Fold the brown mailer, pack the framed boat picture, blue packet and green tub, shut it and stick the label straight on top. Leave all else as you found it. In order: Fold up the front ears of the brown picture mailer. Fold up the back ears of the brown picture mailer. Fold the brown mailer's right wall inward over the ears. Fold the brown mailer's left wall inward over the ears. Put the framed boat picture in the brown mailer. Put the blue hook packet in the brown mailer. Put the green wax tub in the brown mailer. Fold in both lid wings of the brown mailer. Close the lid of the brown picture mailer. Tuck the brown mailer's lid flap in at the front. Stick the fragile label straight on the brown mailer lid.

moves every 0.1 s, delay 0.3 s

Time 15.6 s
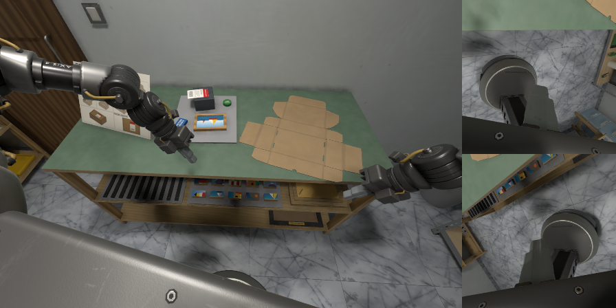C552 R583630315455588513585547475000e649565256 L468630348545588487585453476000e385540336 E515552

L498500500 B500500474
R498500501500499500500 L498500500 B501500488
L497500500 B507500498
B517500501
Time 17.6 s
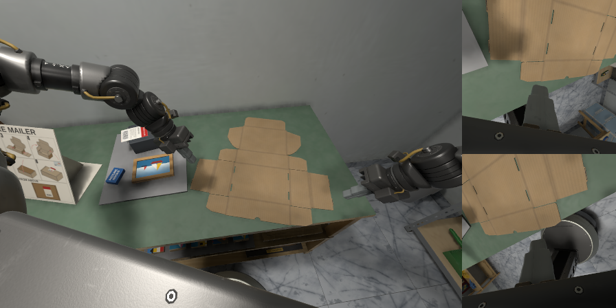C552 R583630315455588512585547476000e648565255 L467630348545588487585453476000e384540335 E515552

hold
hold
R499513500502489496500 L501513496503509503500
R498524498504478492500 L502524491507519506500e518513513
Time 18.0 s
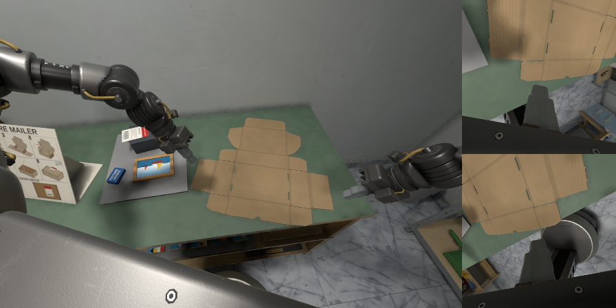C552 R583630315455588513585547476000e649565257 L468630348545588487585453475000e385540336 E515552

R498533498504471489500 L503533488509525508500
R499533500504471489500e485500529 L504533490509525508500
R499533501505470488500e484497529 L504533490508525508500
R499533500505470488500 L503533489509525508500
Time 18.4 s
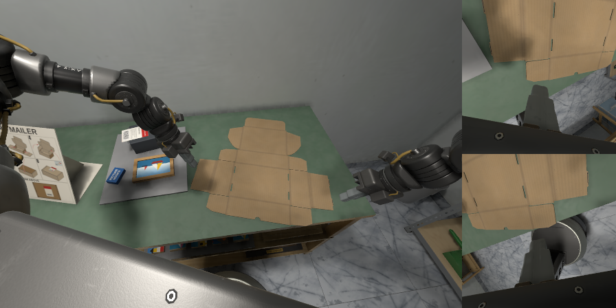C552 R582637315460591506592540498000e646567263 L468637346537592485581461456000e390543340 E515552

R498532499505471488500 L502533489509525508500e531519514
R498532499505471489500 L502533489509525508500e531524512
R499532500505471489500 L503532490509525508500
R499533501505470489500 L504532490509525508500
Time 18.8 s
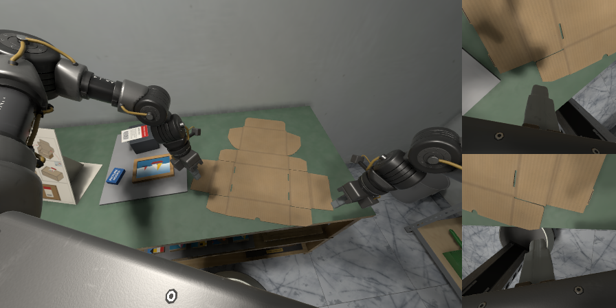C552 R582650315474597498590525537000e639569273 L469650342522597486564475427000e403548346 E515552

R499532501505470488500 L504532491509525508500e534525507
R499531501505472489500 L503531491509524508500e531527505
R499525501504477491500 L503525493507520506500
R499520500503482493500 L502520494506515505500
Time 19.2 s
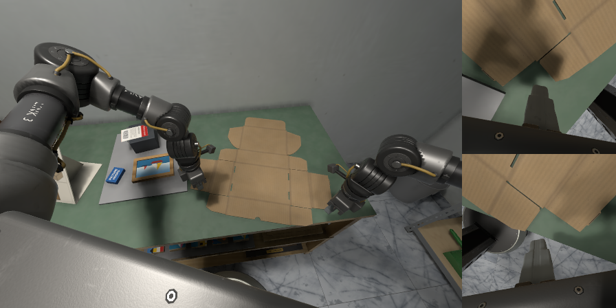C552 R581663315489599497570509570000e632573281 L471663338508599493538490408000e416557349 E515552

R500509501502490495500 L501510497503508503500
hold
R500500500
hold
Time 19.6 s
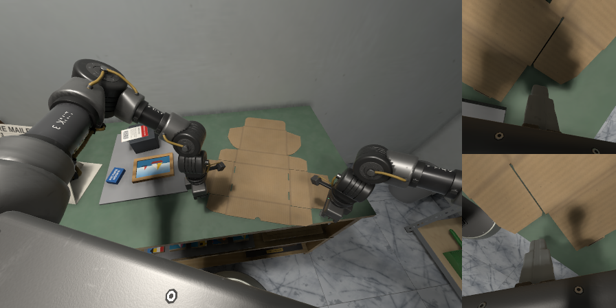C552 R581671316500600500551500586000e627577285 L472671335500600500517500401000e425564350 E515552

hold
R497506500500500501500 L500506499
R495512500 L500512498501499500500
R495514500 L500514498
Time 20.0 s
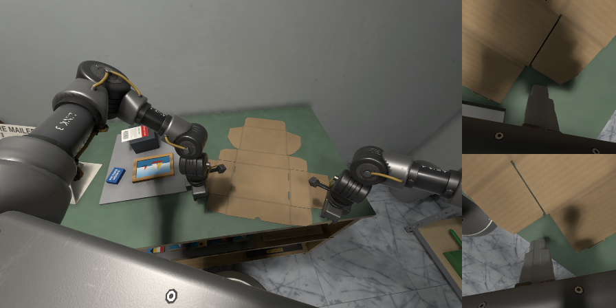C552 R581671316501600500551500586000e627577285 L472671336500600500517500401000e425564350 E515552

R497511501 L500511499
R499509500 L500508500
R500507499e498501501 L500507499
R500505500 L500506499
